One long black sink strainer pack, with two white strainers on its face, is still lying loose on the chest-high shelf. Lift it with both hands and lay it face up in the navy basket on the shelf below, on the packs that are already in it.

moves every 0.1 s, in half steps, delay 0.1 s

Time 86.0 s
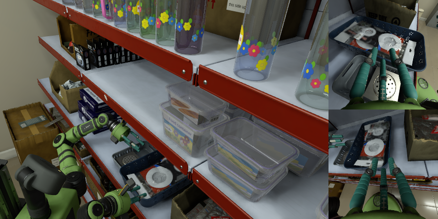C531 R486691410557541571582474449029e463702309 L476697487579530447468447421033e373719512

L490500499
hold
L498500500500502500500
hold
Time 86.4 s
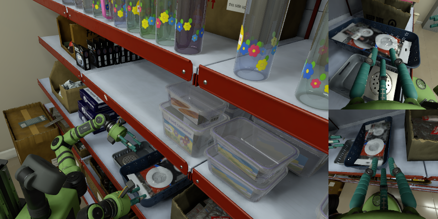C531 R486691409556541572583474450029e463702308 L475697486579529446467447422033e373720512

hold
hold
hold
hold
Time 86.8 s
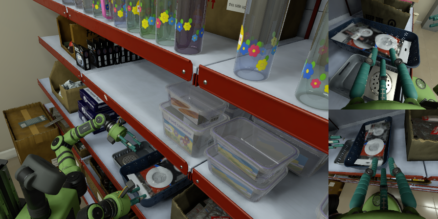C531 R486691409556541572583474450029e463702308 L475697486579529446466447423033e373720512

hold
hold
hold
hold
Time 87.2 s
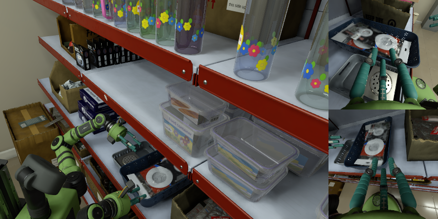C531 R486691409556541572583474450029e463702308 L475697486579529446466447422033e373720512

done
